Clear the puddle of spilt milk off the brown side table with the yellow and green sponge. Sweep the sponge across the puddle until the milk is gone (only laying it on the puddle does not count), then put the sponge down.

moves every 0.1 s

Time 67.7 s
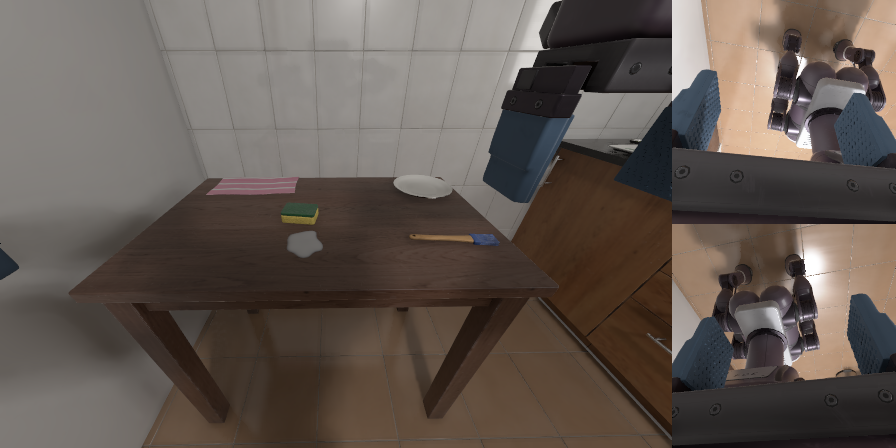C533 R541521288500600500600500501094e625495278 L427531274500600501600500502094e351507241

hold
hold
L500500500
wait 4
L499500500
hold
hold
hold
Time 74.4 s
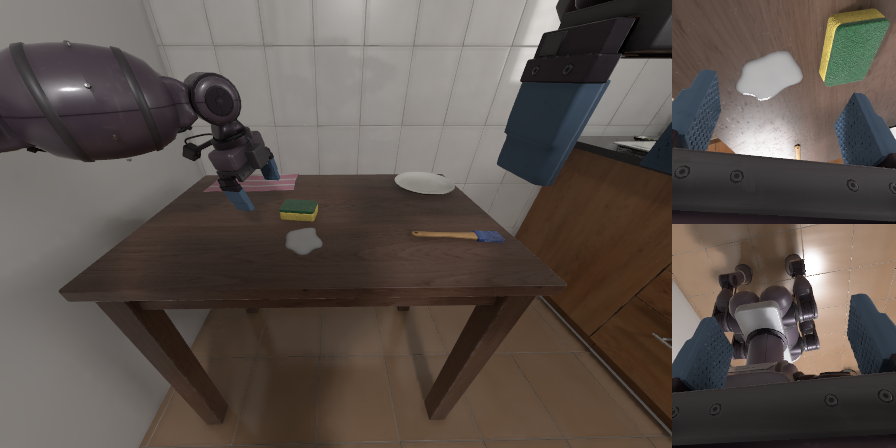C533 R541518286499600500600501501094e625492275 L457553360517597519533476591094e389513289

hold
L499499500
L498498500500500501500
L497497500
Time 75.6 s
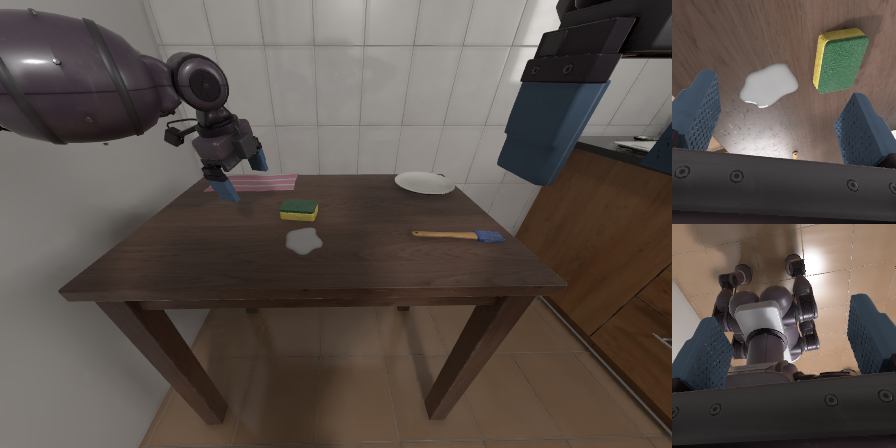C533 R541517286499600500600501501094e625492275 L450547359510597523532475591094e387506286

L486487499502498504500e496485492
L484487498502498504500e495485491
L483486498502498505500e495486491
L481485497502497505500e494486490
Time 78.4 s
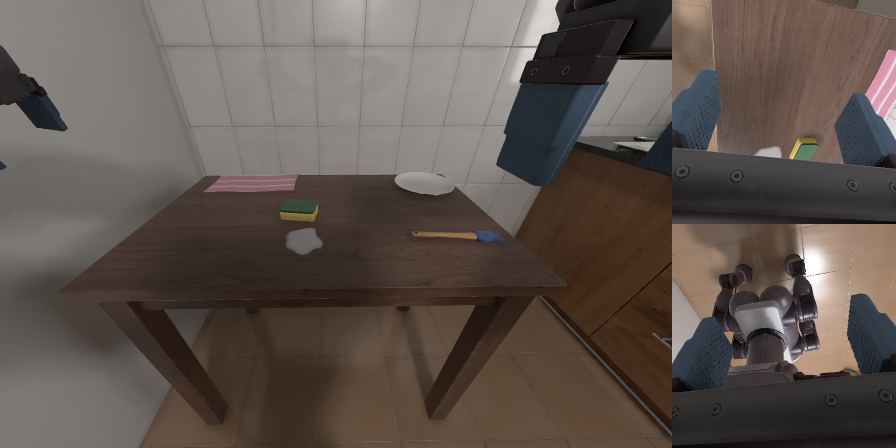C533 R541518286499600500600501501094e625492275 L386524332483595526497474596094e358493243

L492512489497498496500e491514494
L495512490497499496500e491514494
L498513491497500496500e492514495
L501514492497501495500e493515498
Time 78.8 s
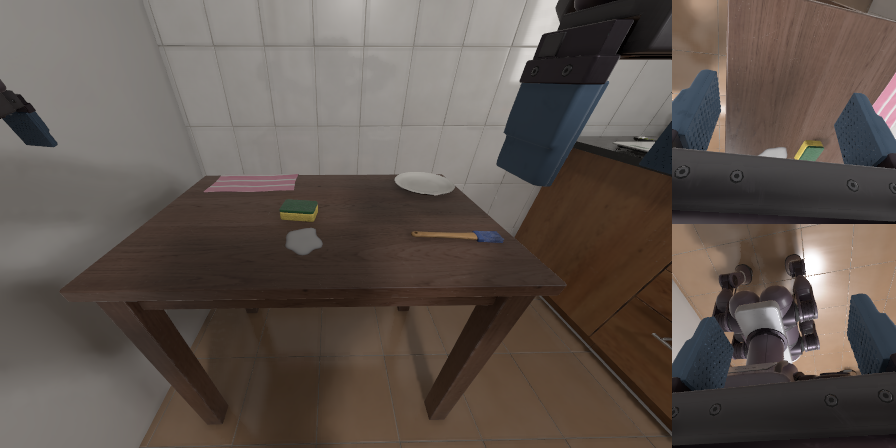C533 R541518286499600500600501501094e625492275 L384529329488597522495477597094e354499241

L503515494497501495500e494515500
L505514495497501496500e495515503
L508513495496502496500e495515503
L510513496497503496500e497515506
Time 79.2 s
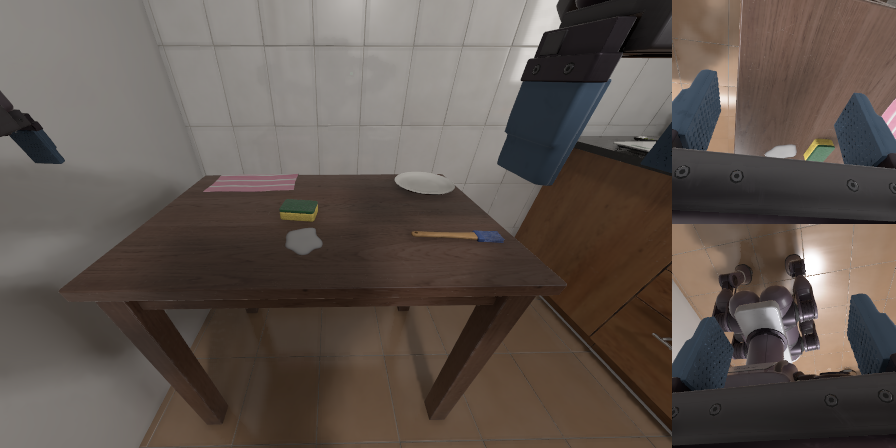C533 R541517286499600500600501501094e625491275 L386535326495598517496482598094e352505241

L511514497497503497500
L514512498497504497500
L515509498497504497500
L516509498497504497500e499513511
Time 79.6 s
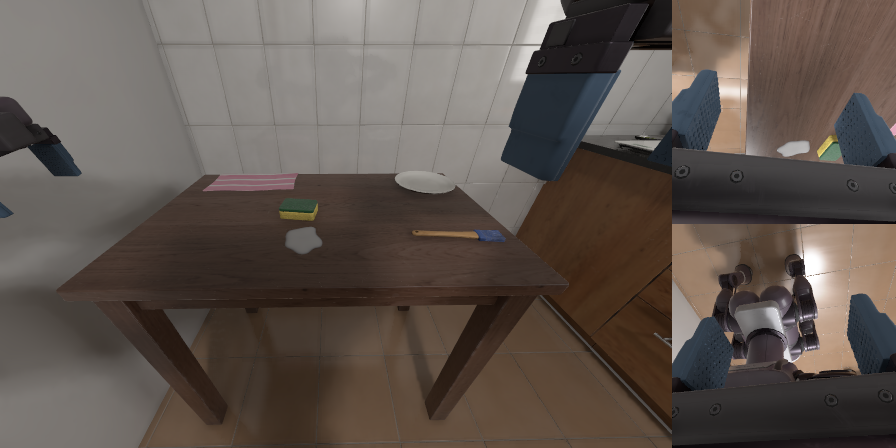C533 R541517285499600500600501501094e624491275 L391539325500599513501487599094e351510244

L516509499497505498500e501509512
L518508500497505498500e501507510
L518507499497505498500e502508512
L518506500497505498500e502508511
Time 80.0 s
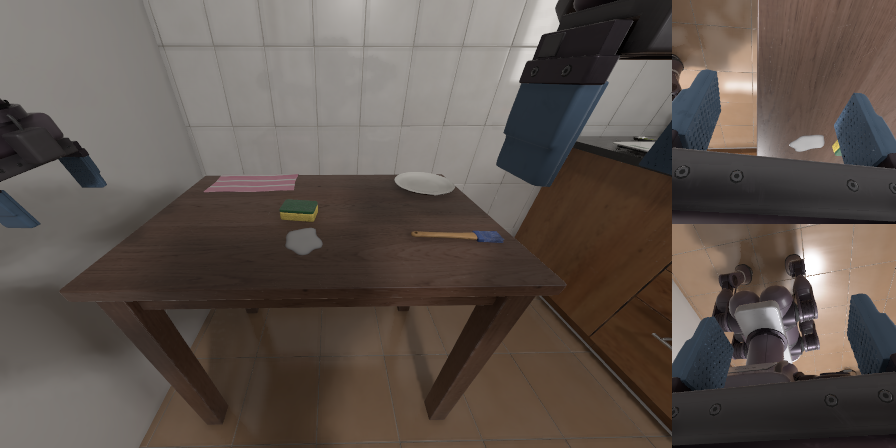C533 R541518286499600500600501501094e625492275 L399543325504600509507491599094e351514249

Re500500500 L517505499497506499500e503505512
L517504499498505500500e502504511
L517503499498505500500e503503512
L517503499498505500500e503503512
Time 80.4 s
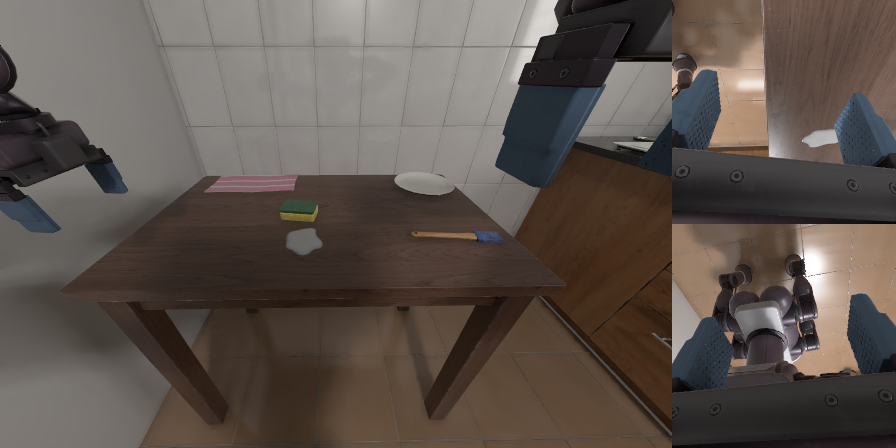C533 R541518286499600500600501501094e625492275 L406545325504600505515494599094e352517254

L516502499498505500500e504501512
L515501499499505500500e504500510
L515500498499505501500e504499510
L514500497499505501500e505499511
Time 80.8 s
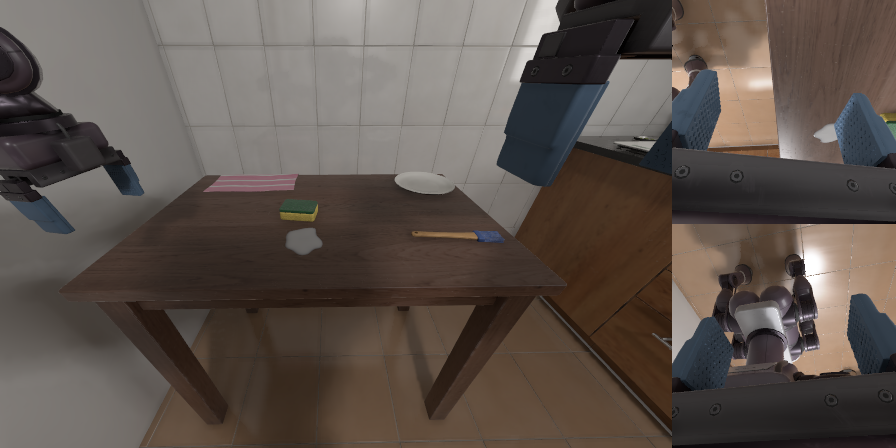C533 R541518286499600500600501501094e625492275 L412545324504600503522496597094e354517258

L513501499499504501500e504498509
L511501500499504501500e504500509
L510499498499503501500e504499508
L510499498499503501500e504499508
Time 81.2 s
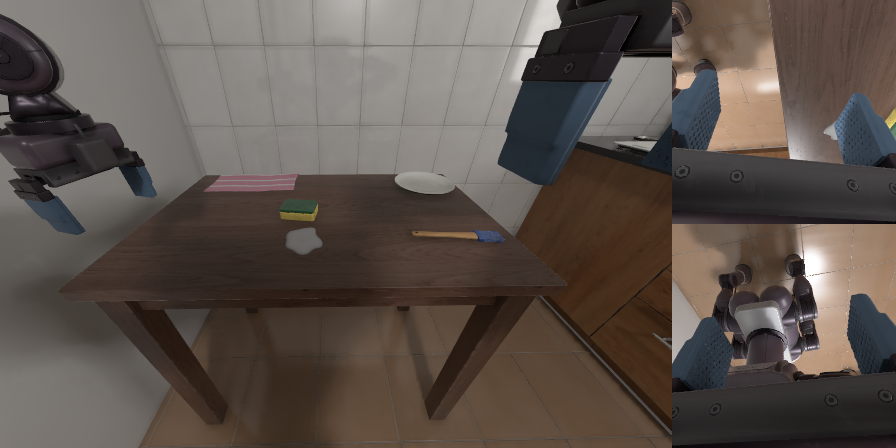C533 R541517286499600500600501501094e625492275 L416545323502600502527498596094e356516261

L509499499499503501500e503497506
L508499499499503501500e502499505
L506499499e502499504
L505500498500502500500e502499503
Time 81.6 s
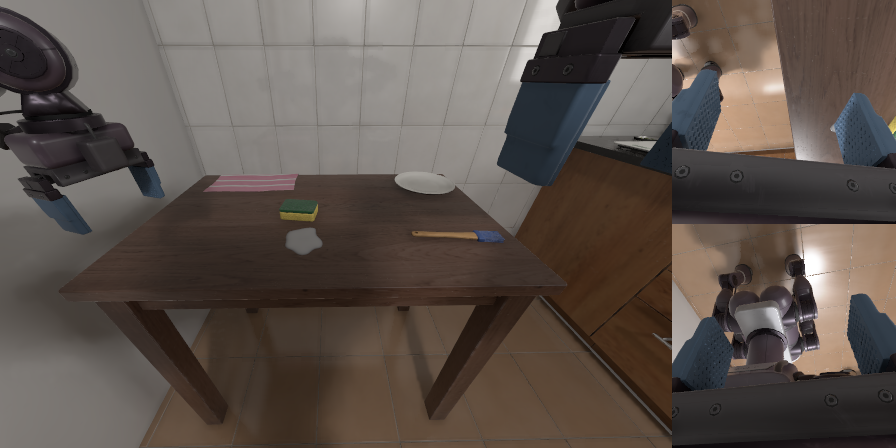C533 R541518286499600500600501501094e625492275 L420544323501600500531499595094e357515264

L504500499500502500500e502496502
L504500499e502499503
L503499500500501501500e502498503
hold
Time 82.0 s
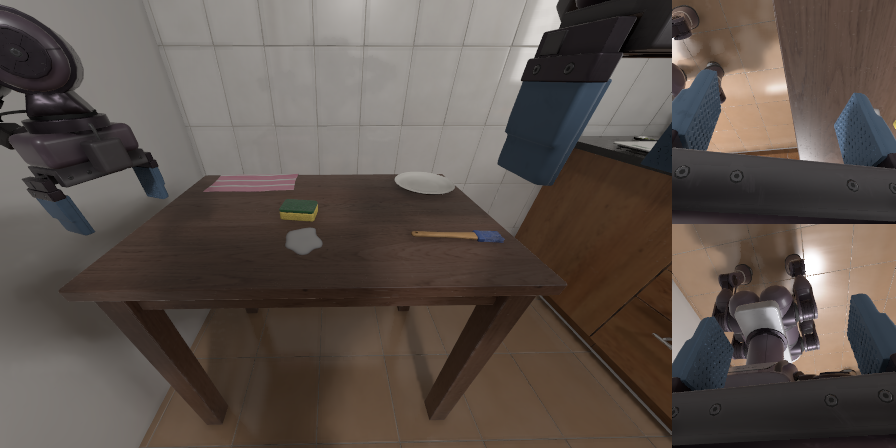C533 R541517286499600500600501501094e625492275 L422544322500600500533500594094e357515264

hold
L500500499
hold
hold
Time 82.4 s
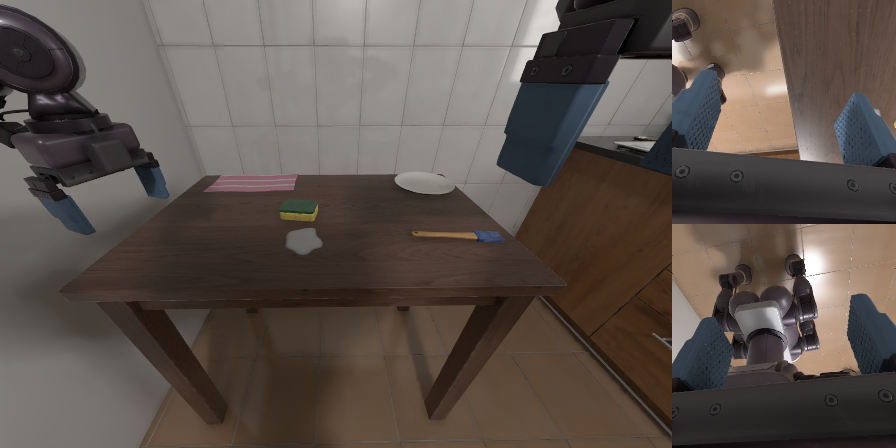C533 R541518286499600500600501501094e625492275 L422544322500600500533500594094e358515265

hold
Re501492495 L507503508499499500500e506496509
L515507518499498499500e512498519
L525510529500497499500e520507533
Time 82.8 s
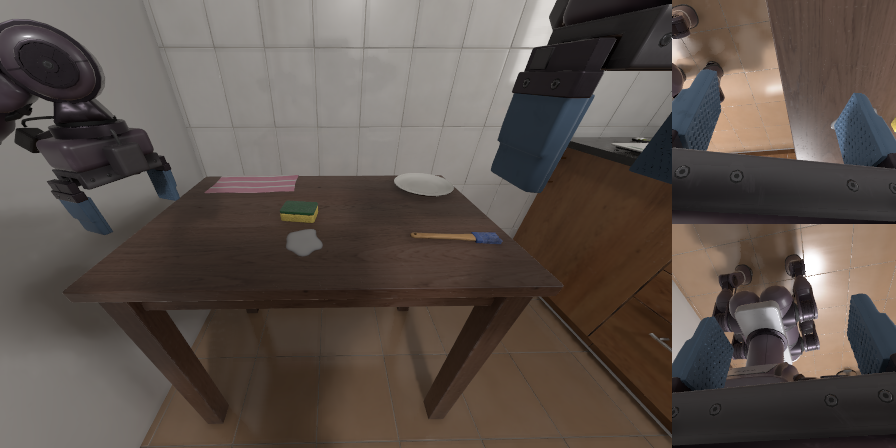C533 R541519287499600500600501501094e625492275 L425547327500600500532500595094e360516269

L529515536500497500500e526514541
L533517543500497500500e531515544
L534514542500496500500e534511541
L534512541501496500500
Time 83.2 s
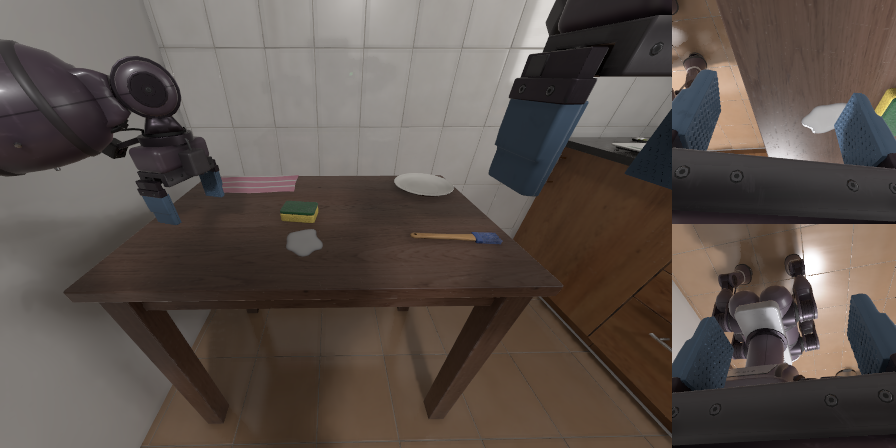C533 R541520287500600500600500501094e625492275 L437553342501600499527501596094e372521286

L534515543501496500500
L534517544500496500500
L534515543500496500500
L534513542501496500500
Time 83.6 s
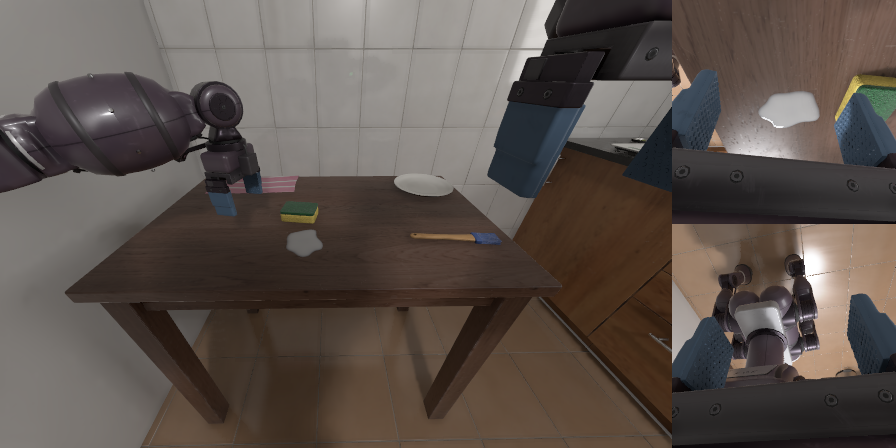C533 R541520287500600500600500501094e625492275 L450559357501600499523501597094e388526300

L534514542501496500500
L534515543501496500500
L534515543501496500500e555503523
L533513542501496500500e558501520
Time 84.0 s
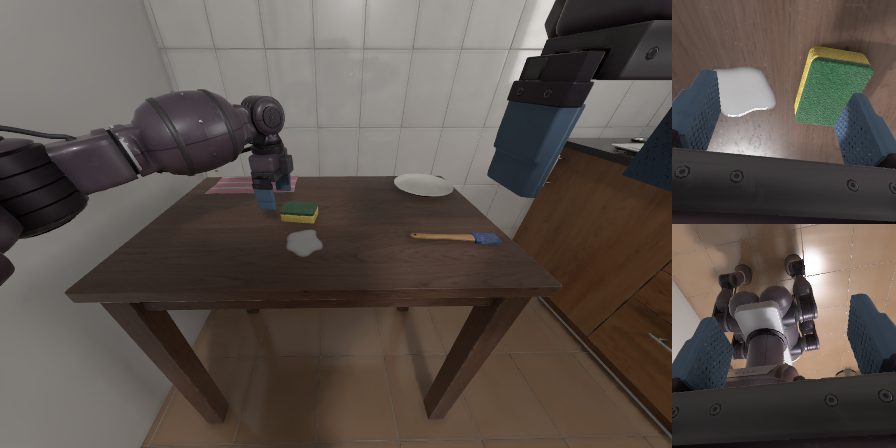C533 R541520287500600500600500501094e625492275 L466565376501600499516501599094e409530310

L531512539501496500500e560501516
L526511532
L518508524501498501500
L509503513
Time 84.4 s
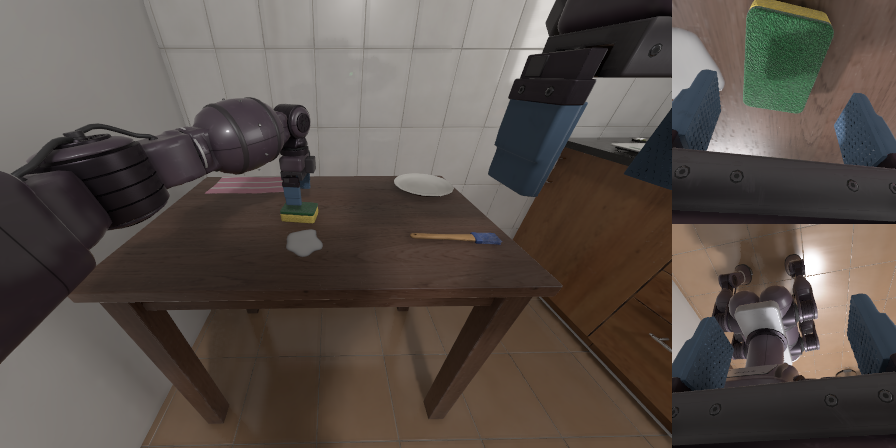C533 R541520287500600500600500501094e625492275 L477569389500600499512501599094e431530315

hold
hold
hold
hold
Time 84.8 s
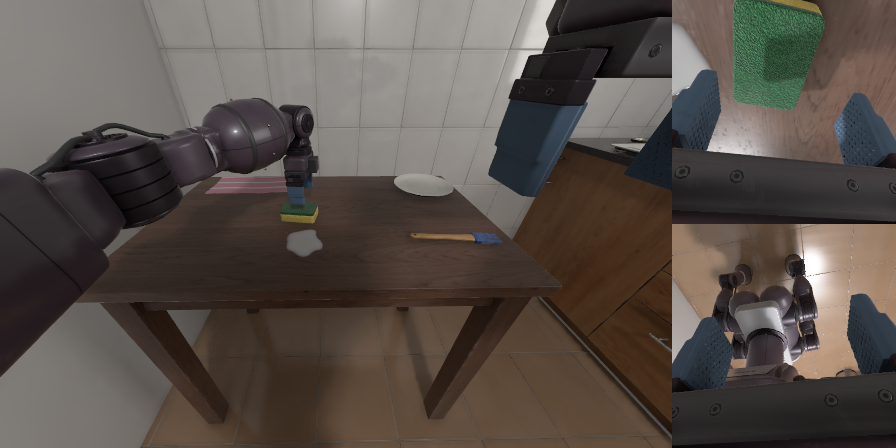C533 R541520287499600500600501501094e625492275 L478570390500600499512501599094e434530315

L500500501
L499501500
L496505494501501500500
L493511489501502500500
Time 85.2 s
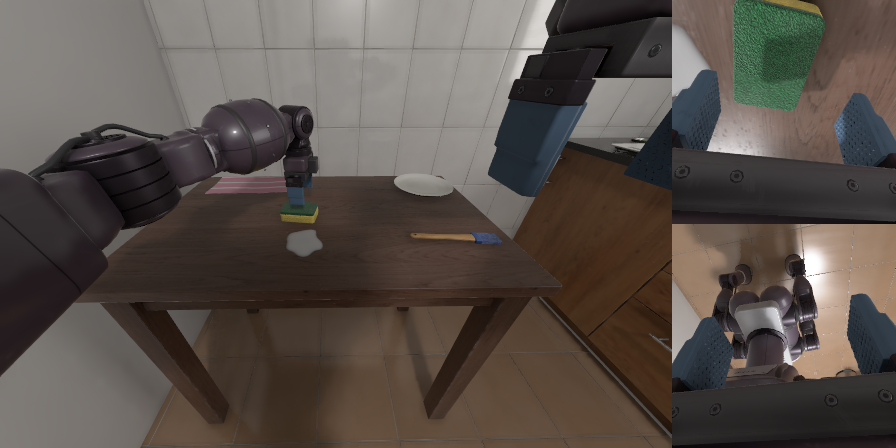C533 R541520287499600500600501501094e625492275 L477570389500600500512500599094e432530315

L492520490500502499500
L496526495499501499488
L499527498
L500522499500500500500
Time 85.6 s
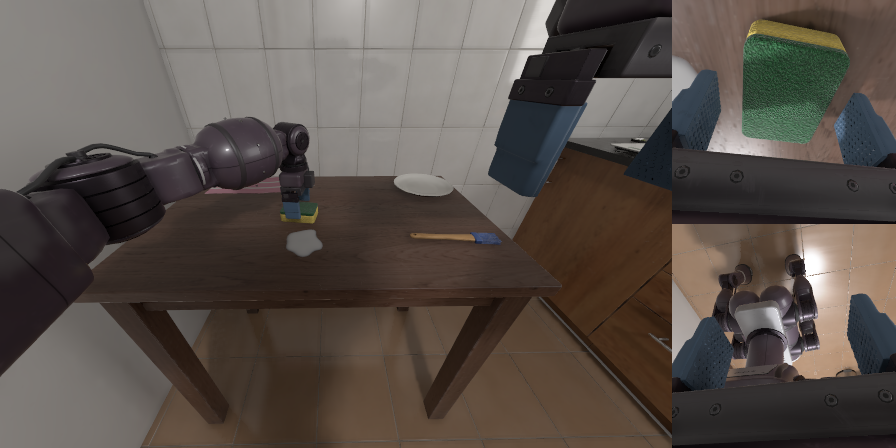C533 R541520287499600500600501501094e625492275 L475580387501600499514501599090e426536314

L500512500
hold
L500501500
L500500500500500500466
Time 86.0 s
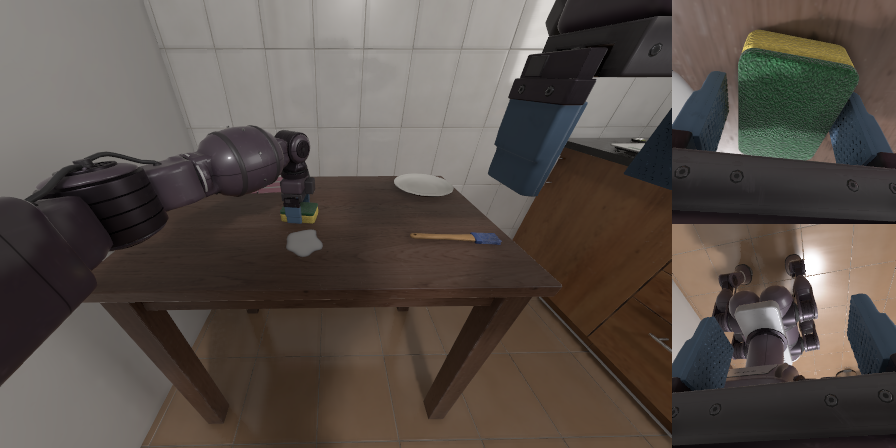C533 R541520287499600500600501501094e625492275 L475583387501600500514500599082e426538314

L500500500
hold
hold
hold
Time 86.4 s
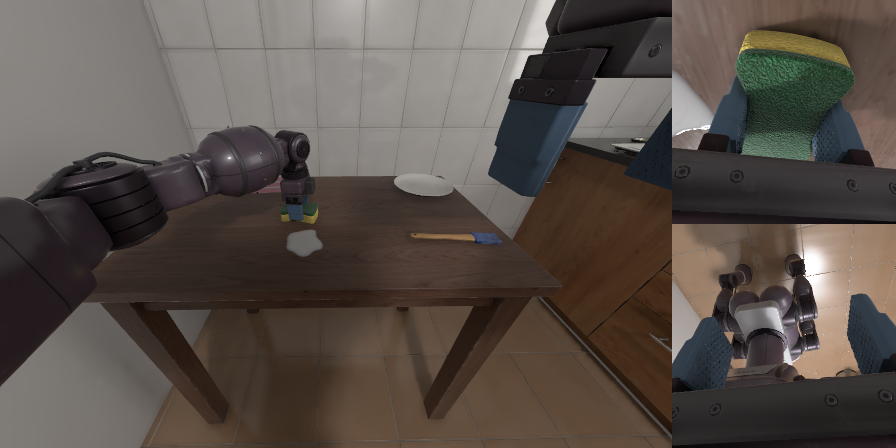C533 R541520287499600500600501501094e625492275 L475583387501600500514500599050e426538314

hold
L499492496
L499485492e488490499
L498488487
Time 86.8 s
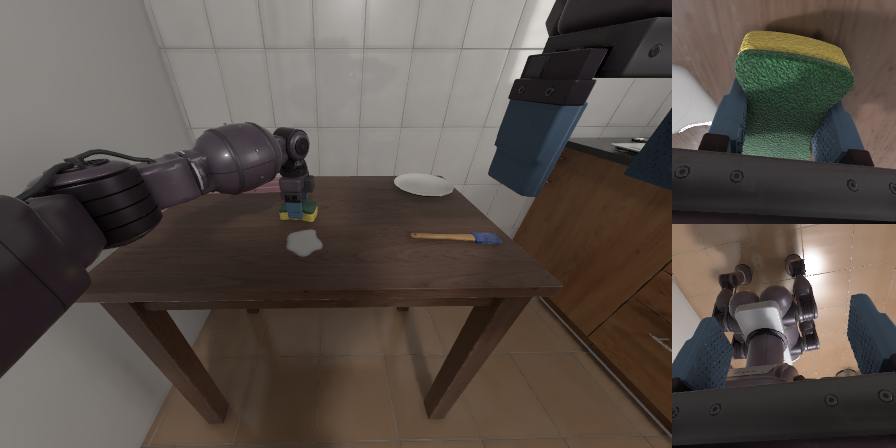C533 R541520287499600500600501501094e625492275 L475580385501600500514500599050e424536314

L498500484
L498512487
L499517492
L501513496
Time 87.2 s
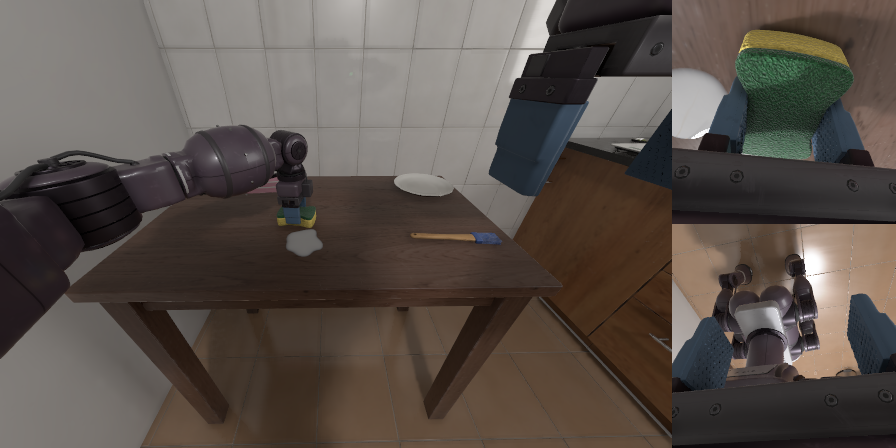C533 R541520287499600500600501501094e625492275 L474583380500600500514500599050e418538312

hold
hold
hold
L506502490
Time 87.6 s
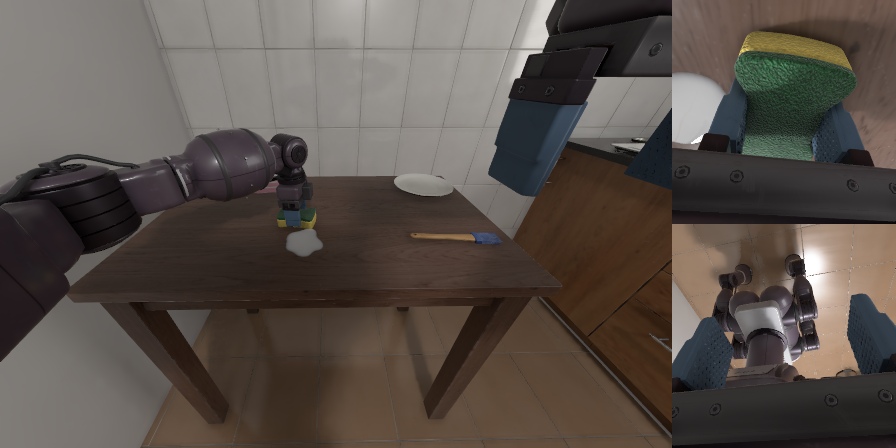C533 R541520287499600500600501501094e625492275 L474583380501600500514500599050e418538312

L511502480
L517501469
L519501464e488500496
L521501461
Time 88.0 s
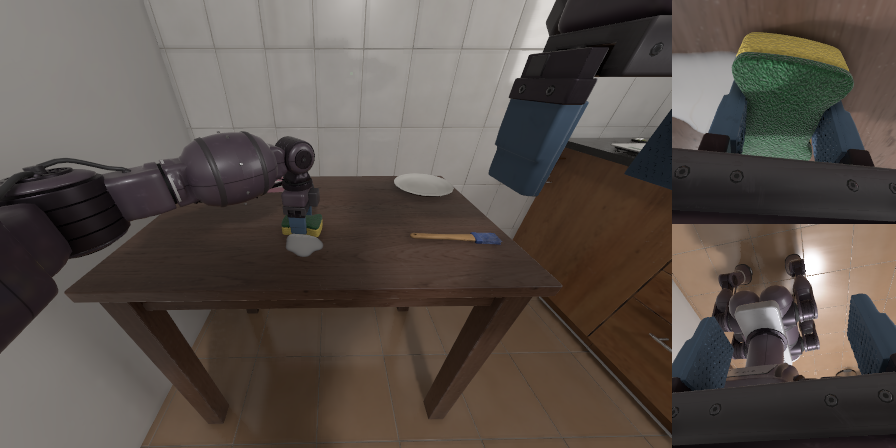C533 R541520287499600500600501501094e625492275 L479583369500600500514499599050e413539311

L521501461
L521502461
L518501462
L508501466
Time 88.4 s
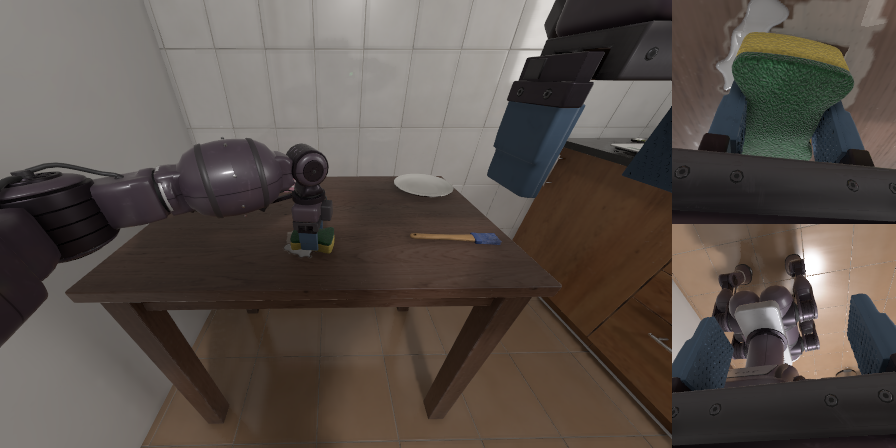C533 R541520287499600500600501501094e625492275 L487584354500600501514499599050e410540310

L496501473e484498495
L483501487
L477501502
L475501519499500500500
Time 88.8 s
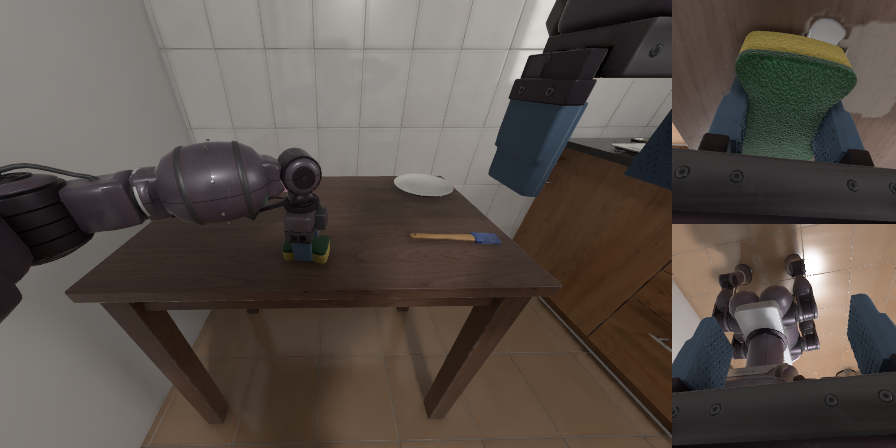C533 R541520287499600500600501501094e625492275 L482584348500600501514499599050e404539308

L476501532
L478501539
L479501539
L479501539
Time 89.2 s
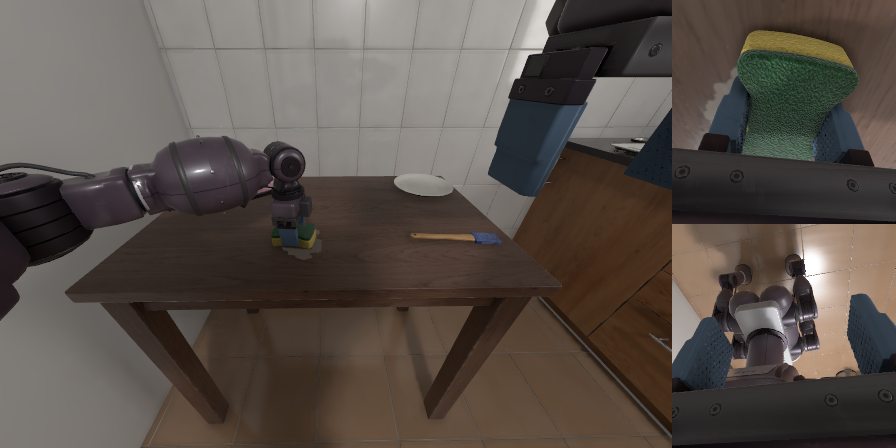C533 R541520287499600500600501501094e625492275 L474583362501600499514501599050e404539308

L480502538e511496505
L481502536
L484501531
L490501519
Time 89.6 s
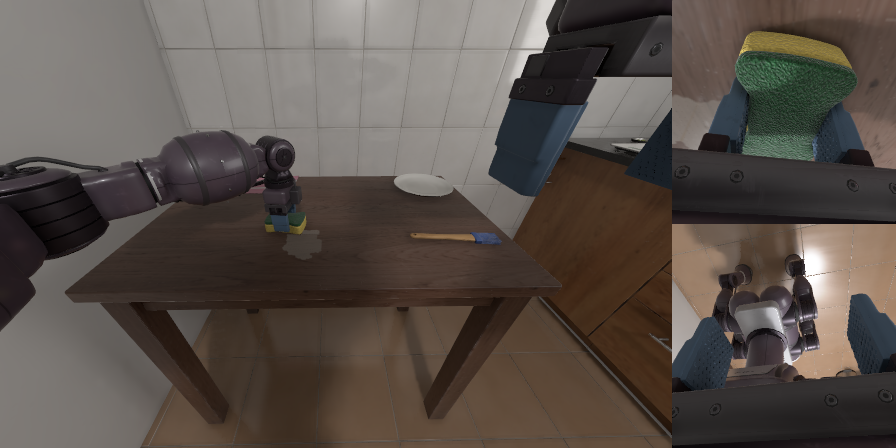C533 R541520287499600500600501501094e625492275 L467583376501600499514501599050e409538310

hold
hold
hold
L497494501
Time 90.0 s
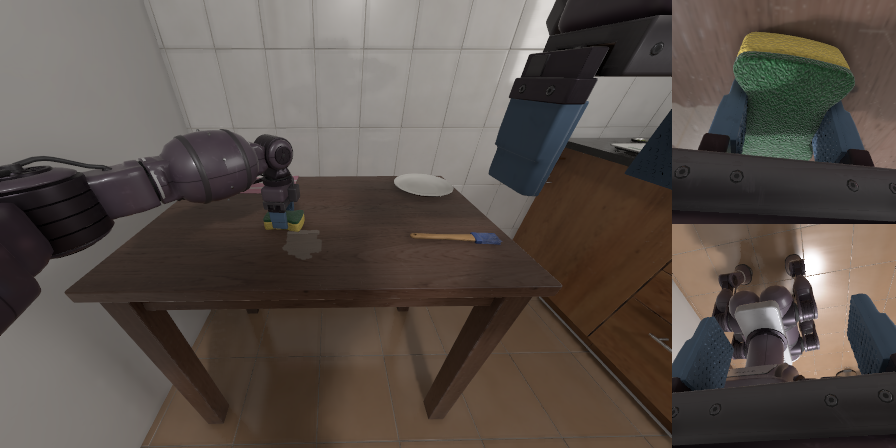C533 R541520287499600500600501501094e625492275 L466583377501600499514501599050e410538310

L492486501
L485482501
L479484500
L475496500
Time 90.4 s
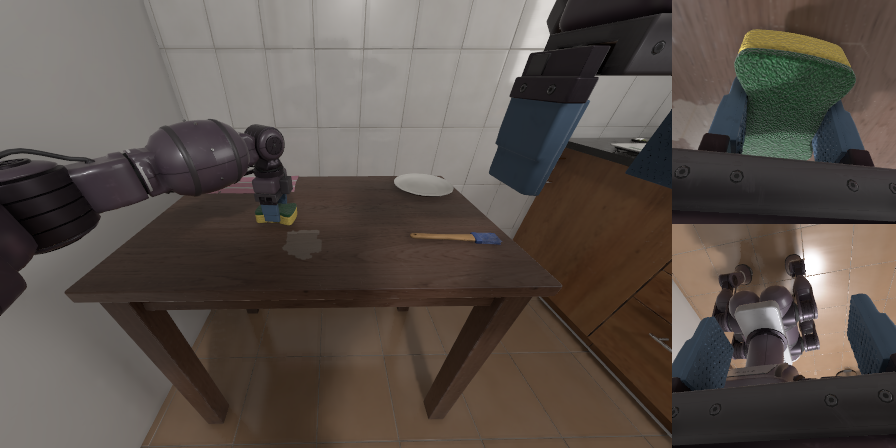C533 R541520287499600500600501501094e625492275 L460578378501600500514500599050e406535309

L475507501
L482515501
L489515501e494503497
L496511500
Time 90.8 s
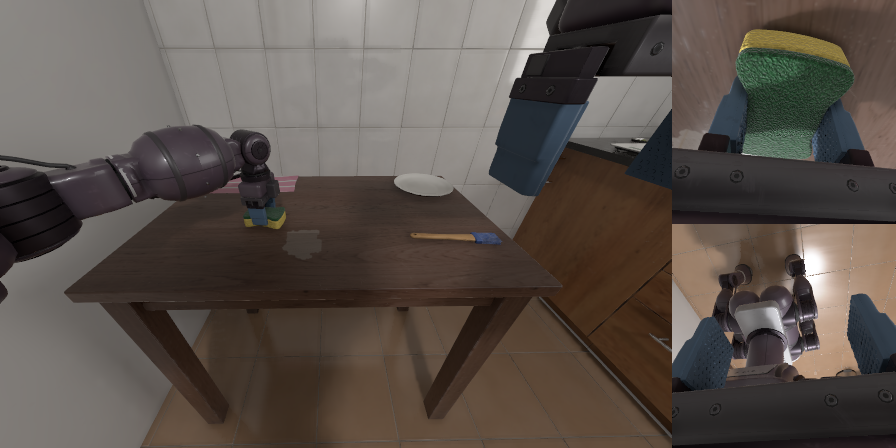C533 R541520287499600500600501501094e625492275 L453582378501600499514501599050e401537307

hold
hold
hold
L500500499
